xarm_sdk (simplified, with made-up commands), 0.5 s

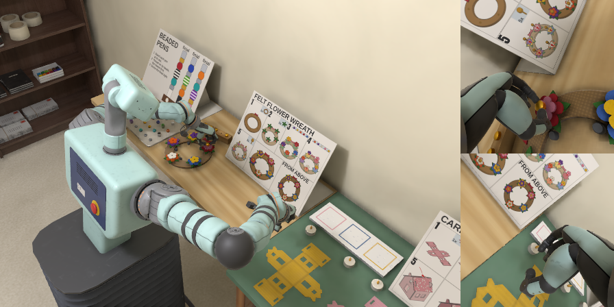R 423 -386 112, 1 0 -100, 99 10 1, 21, tips 13 16 91, 14 63 91, 5 37 62. L 532 159 36, 1 0 -100, -86 50 -1, 6, tips 15 -25 90, 15 -51 92, 5 -36 59. Base. Camera -312 -992 1253, 48 57 -66, 77 -64 0
right.set_servo_cartesian([423.3, -385.6, 111.7, 179.5, 0.0, 95.8])
right.set_gripper_position(220)
right.move_thumb(13.3, 16.1, 90.8)
right.move_index(13.5, 62.7, 91.5)
right.move_middle(5.1, 36.5, 62.3)
left.set_servo_cartesian([532.3, 158.6, 35.6, -179.2, 0.2, -120.2])
left.set_gripper_position(62)
left.move_thumb(15.0, -25.0, 90.4)
left.move_index(15.0, -50.7, 91.6)
left.move_middle(5.3, -36.4, 59.1)
base.move(0.0, 0.0, 0.0)

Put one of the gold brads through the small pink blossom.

right.set_servo_cartesian([423.1, -385.8, 111.5, 179.5, 0.1, 95.8])
right.move_thumb(13.4, 15.6, 90.6)
right.move_index(13.7, 62.7, 91.5)
right.move_middle(5.1, 36.6, 61.9)
left.set_servo_cartesian([532.0, 158.9, 31.1, -179.2, 0.3, -120.2])
left.set_gripper_position(13)
left.move_thumb(14.0, -28.0, 89.4)
left.move_index(16.0, -46.6, 89.6)
left.move_middle(5.3, -36.4, 58.1)
base.move(0.0, -0.2, 0.0)
